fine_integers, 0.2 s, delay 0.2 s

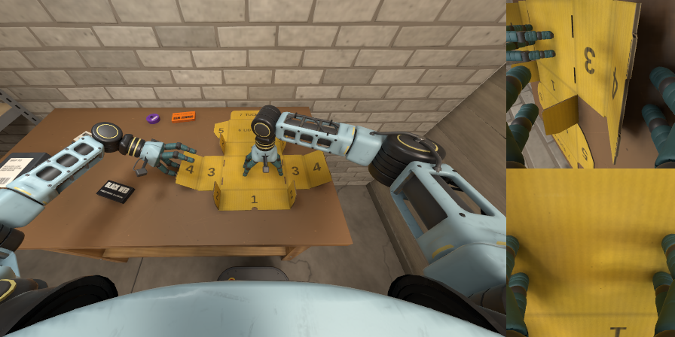R 479 -36 884, 0 0 -100, -2 100 0, 112, tips 19 -66 131, 19 66 131, -19 66 131, -19 -66 131. L 472 235 928, 1 -81 -59, -1 59 -81, 96, tips 19 56 131, 19 -56 131, -19 -56 131, -19 56 131. Base. Head 0 55. Camera 123 1 1402, 57 0 -82, 0 -100 0
47948,-3619,88438,-290,31401,-14,11170,1855,-6629,13107,1857,6594,13106,-1857,6591,13090,-1857,-6618,13094,47237,23490,92796,-244,27925,-14206,9614,1858,5609,13087,1857,-5624,13058,-1857,-5613,13051,-1857,5607,13072,0,0,0,-20,9627

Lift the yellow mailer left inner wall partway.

47906,-3617,87610,-270,31446,-58,10060,1871,-6188,13237,1857,6251,13254,-1857,6255,13221,-1857,-6050,13340,47430,19396,93764,-268,27920,-14204,9589,1857,5604,13092,1857,-5617,13065,-1857,-5606,13058,-1857,5544,13063,-4,-1,1,-45,9616
